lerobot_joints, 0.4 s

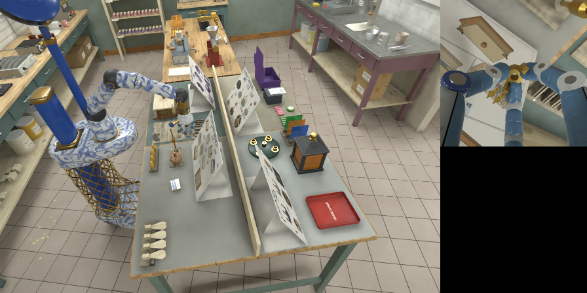R joints 31 38 20 79 -14 65 -104, 571 -172 168, 0 -1 -100, -9 100 -1, 11, tips 0 -13 147, 12 9 146, -10 6 145. Torso joints 576. Base. Camera 652 -1268 1095, 6 72 -70, 99 -14 -6
{"j1.pos": 31.3, "j2.pos": 37.9, "j3.pos": 20.3, "j4.pos": 78.9, "j5.pos": -14.0, "j6.pos": 65.3, "j7.pos": -104.1, "grip.pos": 7, "thumb_x.pos": 0.0, "thumb_y.pos": -13.0, "thumb_z.pos": 146.6, "index_x.pos": 12.4, "index_y.pos": 8.8, "index_z.pos": 146.0, "middle_x.pos": -10.0, "middle_y.pos": 6.1, "middle_z.pos": 144.6, "t1.pos": 576.2, "forward.pos": 0.0, "left.pos": 0.0, "turn_left.pos": 0.0}

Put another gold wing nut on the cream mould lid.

{"j1.pos": 22.5, "j2.pos": 34.8, "j3.pos": 22.0, "j4.pos": 82.5, "j5.pos": -14.1, "j6.pos": 65.0, "j7.pos": -95.4, "grip.pos": 5, "thumb_x.pos": 0.0, "thumb_y.pos": 8.8, "thumb_z.pos": 133.7, "index_x.pos": -9.6, "index_y.pos": -11.2, "index_z.pos": 128.0, "middle_x.pos": 9.6, "middle_y.pos": -6.6, "middle_z.pos": 130.0, "t1.pos": 576.3, "forward.pos": 0.0, "left.pos": 0.0, "turn_left.pos": 0.0}
